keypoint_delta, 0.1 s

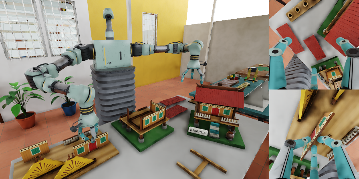R -226 445 543, 0 100 0, -62 0 79, 22, tips 0 -19 146, 16 9 147, -17 10 147. L 423 268 958, 0 100 0, 61 0 -79, 134, tips 0 75 147, 65 -38 147, -65 -37 147. Base. Camera 530, -1 33 94, 100 2 0

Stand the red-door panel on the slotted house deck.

R500507501494499506506499492t500505500i495497500m504497500 L500500500502500496497500504t500500500i499500500m500500500 B500500500
